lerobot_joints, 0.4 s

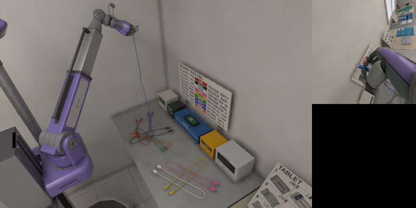R joints -36 129 241 -51 -91 125, 700 272 791, 84 23 -49, 16 -97 -19, 0, tips 17 38 104, 19 57 104, 7 33 70, -8 29 64, -17 31 56. Torso joints 697. Base. Camera 167 -891 1098, 37 73 -57, 85 -52 -12
{"j1.pos": -36.1, "j2.pos": 128.6, "j3.pos": 240.6, "j4.pos": -50.6, "j5.pos": -90.5, "j6.pos": 124.9, "grip.pos": 0, "thumb_x.pos": 17.2, "thumb_y.pos": 38.2, "thumb_z.pos": 104.5, "index_x.pos": 19.0, "index_y.pos": 56.9, "index_z.pos": 104.0, "middle_x.pos": 6.9, "middle_y.pos": 32.5, "middle_z.pos": 69.6, "ring_x.pos": -7.7, "ring_y.pos": 28.9, "ring_z.pos": 64.2, "little_x.pos": -16.7, "little_y.pos": 31.1, "little_z.pos": 56.4, "t1.pos": 697.2, "forward.pos": 0.0, "left.pos": 0.0, "turn_left.pos": 0.0}

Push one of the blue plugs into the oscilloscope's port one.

{"j1.pos": -36.1, "j2.pos": 128.6, "j3.pos": 240.4, "j4.pos": -50.6, "j5.pos": -90.5, "j6.pos": 124.9, "grip.pos": 0, "thumb_x.pos": 19.2, "thumb_y.pos": 59.1, "thumb_z.pos": 83.5, "index_x.pos": 23.1, "index_y.pos": 39.7, "index_z.pos": 92.1, "middle_x.pos": 6.9, "middle_y.pos": 32.7, "middle_z.pos": 69.5, "ring_x.pos": -8.0, "ring_y.pos": 29.2, "ring_z.pos": 62.6, "little_x.pos": -16.6, "little_y.pos": 31.2, "little_z.pos": 57.6, "t1.pos": 697.2, "forward.pos": 0.0, "left.pos": 0.0, "turn_left.pos": 0.0}
